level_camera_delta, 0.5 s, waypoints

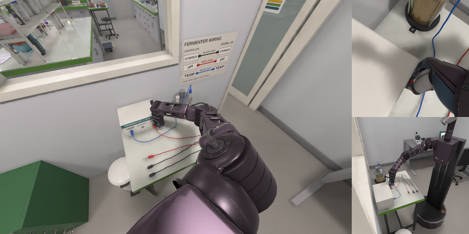R -146 647 464, -65 76 -5, 72 63 29, 8, tips 10 31 104, 17 51 105, 4 51 104, -9 36 47, -18 35 43. Base. Head -48 51. Camera 703, 0 77 63, 100 0 0

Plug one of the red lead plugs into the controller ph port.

R497499508501500501492t509535480i499480491m500482491r500500500l500500500 B500500500 E501500
